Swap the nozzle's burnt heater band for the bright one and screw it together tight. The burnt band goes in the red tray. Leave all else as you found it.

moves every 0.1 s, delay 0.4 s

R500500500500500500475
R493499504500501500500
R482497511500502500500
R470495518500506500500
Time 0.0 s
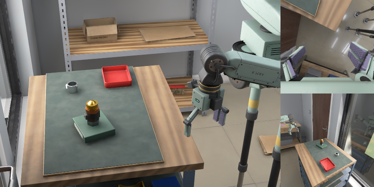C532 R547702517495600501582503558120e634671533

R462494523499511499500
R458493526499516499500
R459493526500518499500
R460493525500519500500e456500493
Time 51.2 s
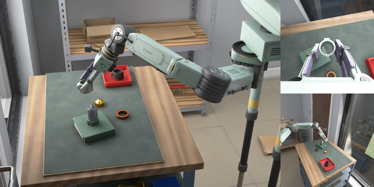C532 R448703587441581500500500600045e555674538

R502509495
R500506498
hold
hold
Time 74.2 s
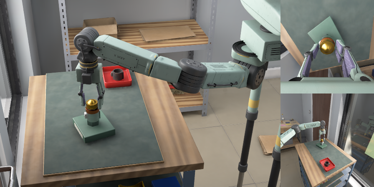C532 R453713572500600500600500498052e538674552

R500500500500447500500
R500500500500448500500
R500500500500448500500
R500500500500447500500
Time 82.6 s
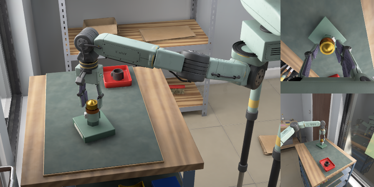C532 R453713572500600500403500524052e541666554

R500500499500451500500
R500500500500468500500
hold
hold
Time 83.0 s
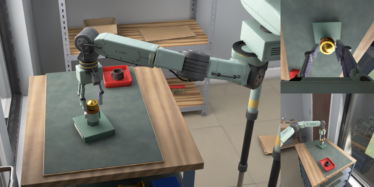C532 R453713573500600500414500450052e541666554

hold
R500500500500501500483
R500501500500502500500
R500501500500508500500
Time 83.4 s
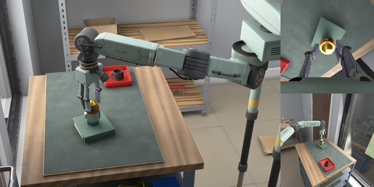C532 R453713572500600500438500421052e541664555

R500501500500518500500
R500501500500534500500
R500501500500549500500
R500501500500555500500
R500501500500556500490
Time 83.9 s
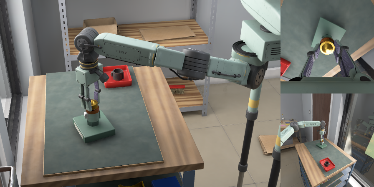C532 R453713573500600500434500424042e541665554

R500501499500556500500
R500501499500556500500
R500500499500557500500
R500500500500557500500
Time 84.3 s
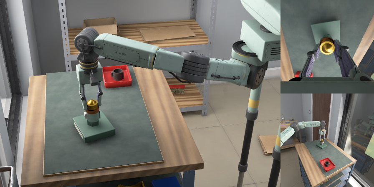C532 R453713573500600500402500478042e540667553

R500500500500556500500
R500500500500556500500
R500500500500558500500
R500500500500557500500
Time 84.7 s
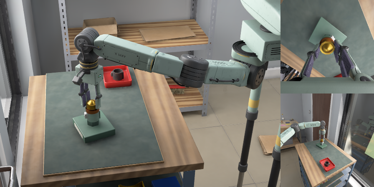C532 R453713573500600500418500558041e540671552

R500500500500556500500
R500500500500557500500
R500500500500557500500
R500500500500558500500
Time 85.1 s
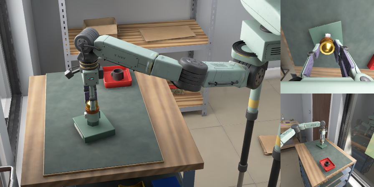C532 R453714573500600500487500599041e539673551

R500500500500558500500
R500500500500558500500
R500500500500556500500
R500500500500556500500
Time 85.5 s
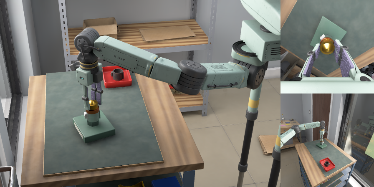C532 R453714572500600500564500577041e538676551

R500500500500557500500e499499501
R500500500500556500500
R500500500500556500500
R500500500500557500500
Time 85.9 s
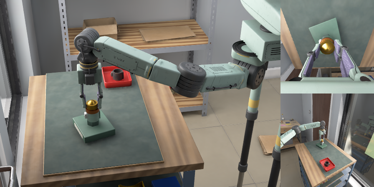C532 R453714572500600500600500504041e538678551

R500499500500556500500
R500499500500552500500
R500499500500533500500
R500499500500512500500
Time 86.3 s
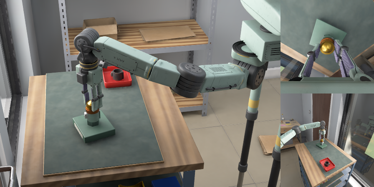C532 R453714572500600500570500428041e537678551

hold
hold
hold
hold
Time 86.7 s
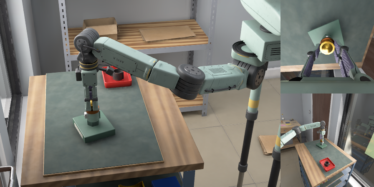C532 R453714572500600500508500400041e537680551

hold
R500498500
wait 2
R500499500500494500510
R500499500500485500500
R500500500500469500500
R500501500500455500500
R500500500500449500500
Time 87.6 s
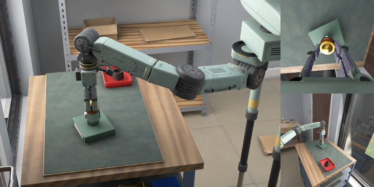C532 R453714572500600500507500400042e537680551

R501499500500449500500
R500500500500447500500
R500501499500448500500
R500500500500447500500
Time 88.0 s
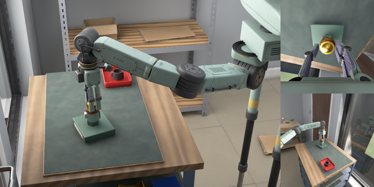C532 R453714572500600500554500416052e537679551

R500499500500448500500
R500500500500447500500
R500500500500448500500
R500500500500448500500
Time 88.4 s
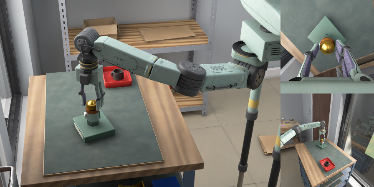C532 R453714572500600500597500477052e538677551

R500500500500447500500
R500500500500448500500
R500500500500448500500
R500500499500448500500
